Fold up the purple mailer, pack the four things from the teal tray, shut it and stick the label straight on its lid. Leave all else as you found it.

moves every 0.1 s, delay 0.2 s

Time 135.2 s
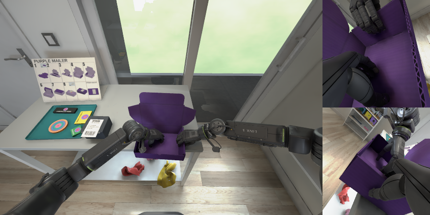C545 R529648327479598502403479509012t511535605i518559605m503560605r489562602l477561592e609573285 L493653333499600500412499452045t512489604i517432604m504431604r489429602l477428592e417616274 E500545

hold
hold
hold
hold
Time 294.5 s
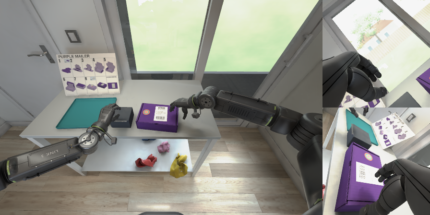C545 R524620357490599509421486559069t513498604i517581606m503578606r489580603l476582589e603571292 L445617356517562577486579440020t513477605i517445605m503444605r489444603l477442592e381585261 E500545

R538483488t500499500m500502500
R519491494500504501500
hold
hold
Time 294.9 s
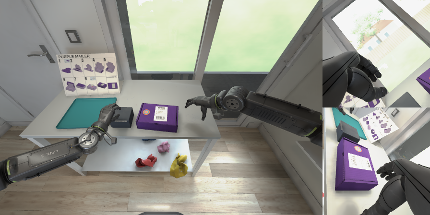C545 R542611352487598512430482569081t512489603i517589604m503589605r489590602l476588586e616567278 L445617356517562577486579440020t513477605i517445605m503444605r489444603l477442592e381585261 E500545

hold
hold
hold
hold
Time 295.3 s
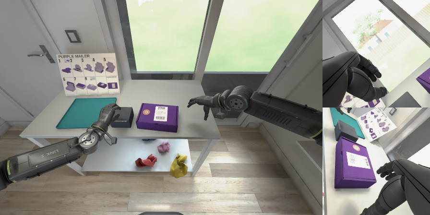C545 R543611351487598512431483570081t512490603i517589604m503590605r489590602l476588586e617566277 L445617356517562577486579440020t513477605i517445605m503444605r489444603l477442592e381585261 E500545

hold
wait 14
L496495497t500501500i501499500
L493490495t500506500i501493500m500494500r500494500l500494500
L490486494t500512500i500488500m500488500r500491500l500490500
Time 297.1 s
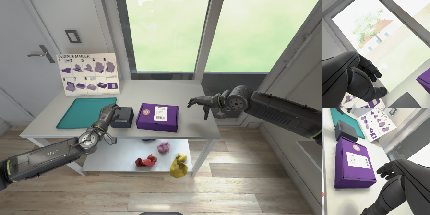C545 R543611351487598512431483570081t512490603i517589604m503590605r489590602l476588586e617566277 L445617356517562577486579440020t513477605i517445605m503444605r489444603l477442592e381585261 E500545

L490486494t500516500i500484500m500487500r500485500l500484500
L492490495t500518500i500483500m500485500r500482499l500486499
Lt500519500i500482500m500482500r500482500l500487497
Li500487500m500484500r500485499l500490496
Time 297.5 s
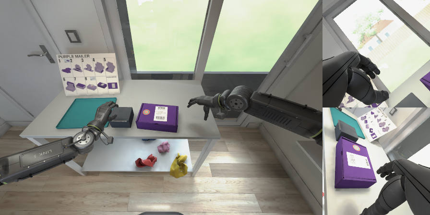C545 R543611351487598512431483570081t512490603i517589604m503590605r489590602l476588586e617566277 L442613355517562577486579440041t513487605i518433606m503434605r489435603l477431592e379581259 E500545

Lt500508499
Ll500495498
Lr500499500
hold
